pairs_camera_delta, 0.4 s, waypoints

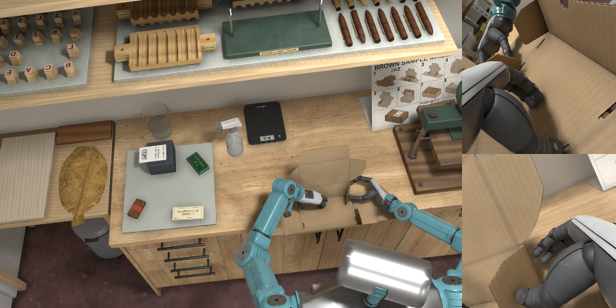R 480 141 1803, -89 13 44, 14 -85 52, 49, tips 15 15 124, 21 79 125, 4 79 126. L 318 210 1805, 11 44 89, -99 13 6, 60, tips 14 -8 124, 21 -84 124, 4 -83 125. Base. Camera 1676, -8 -53 -84

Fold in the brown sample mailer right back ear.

R: position x=-20 y=+6 z=+1 rotation rx=-0.2 ry=+0.4 rz=+0.0 grip=-13 thumb thumb_x=+0 thumb_y=+6 thumb_z=+0 index index_x=+0 index_y=-8 index_z=+0 middle middle_x=+0 middle_y=-8 middle_z=+0 | L: position x=-2 y=+8 z=+10 rotation rx=-0.6 ry=-0.9 rz=+0.6 grip=-1 thumb thumb_x=+1 thumb_y=-1 thumb_z=+0 index index_x=+1 index_y=+0 index_z=+1 middle middle_x=+0 middle_y=+0 middle_z=+0 | base forward=+0 left=+0 turn_left=+0.0
